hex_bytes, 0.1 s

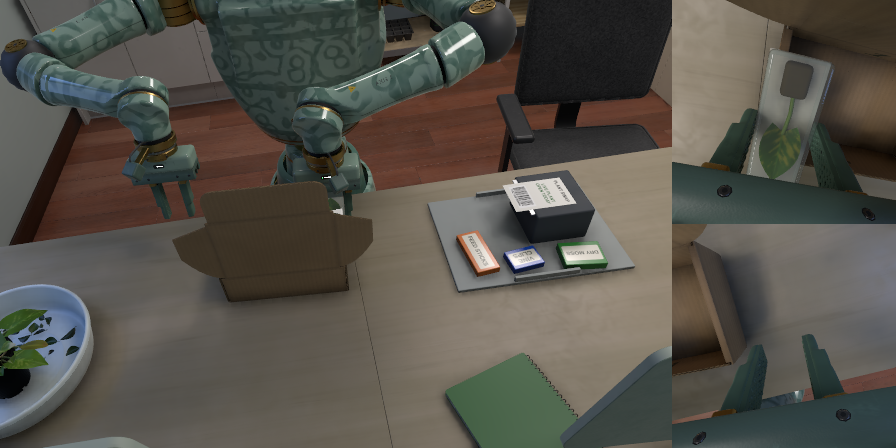R -349 623 676, 1 99 -17, -100 0 -6, 34. L -63 644 655, 0 100 -8, -100 0 -6, 49. Base. Camera 1510, -6 71 70, 100 8 0

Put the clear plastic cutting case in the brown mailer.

800800800800800800B028128B18258007F77FC955800800800
